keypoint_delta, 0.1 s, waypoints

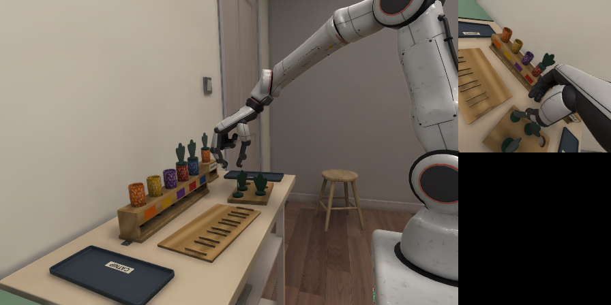R 0 204 877, -1 100 0, -100 -1 6, 28, tips 22 42 177, 33 91 178, 9 91 178, -14 57 94, -30 55 85. Base. Camera 1103, -1 19 98, 100 4 0

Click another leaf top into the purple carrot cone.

R511509500499499501508500498t500500499i500500500m500499499r500500500l500500500 B500500500
